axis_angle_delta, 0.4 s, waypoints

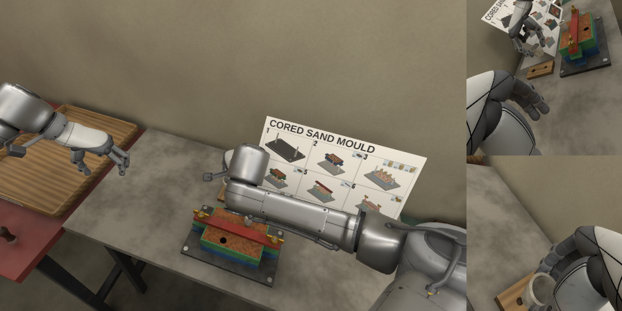R 635 -105 108, 1 0 -100, 90 43 1, 32, tips 15 26 134, 26 74 135, 7 74 135, -11 45 62. L 502 203 166, 0 0 -100, -51 86 0, 70, tips 12 -8 134, 25 -94 135, 7 -94 135, -11 -43 71. Base. Camera 198 -219 707, 66 17 -73, 32 -94 7

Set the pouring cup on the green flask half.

right position: -8.3 -0.7 3.8; rotation: 0.00 0.03 1.00 26.4; gripper: 1.7; thumb: 0.2 2.2 -0.6; index: -0.1 -1.1 -0.3; middle: 0.0 -1.1 -0.3; ring: 0.0 0.1 -0.2
left position: 0.0 0.0 0.0; gripper: 7.0; thumb: 0.0 0.0 0.0; index: 0.0 0.0 0.0; middle: 0.0 0.0 0.0; ring: 0.0 0.0 0.0
base: 0.0 0.0 0.0
